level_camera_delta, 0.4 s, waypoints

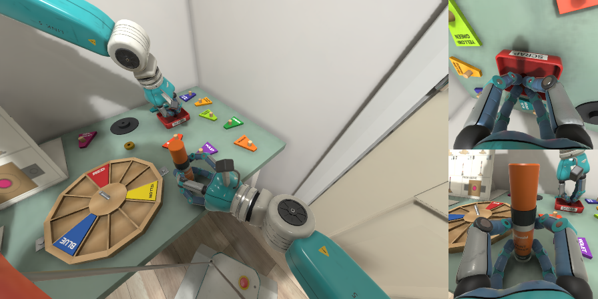R -83 278 179, -85 9 52, 42 70 58, 36, tips 0 -24 122, 25 0 121, 0 25 122, -26 0 122. L -175 294 429, 8 94 32, -5 33 -94, 4, tips 0 7 121, 11 0 123, 0 -10 122, -12 0 123. Base. Head 23 49. Camera 1108, 0 75 66, 100 0 0

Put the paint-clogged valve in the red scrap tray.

R500500500500500500489t500499500i500500501m500500501r500500501 L500500500500500500496t500501499i494500495m500504497r507500495 B500500500
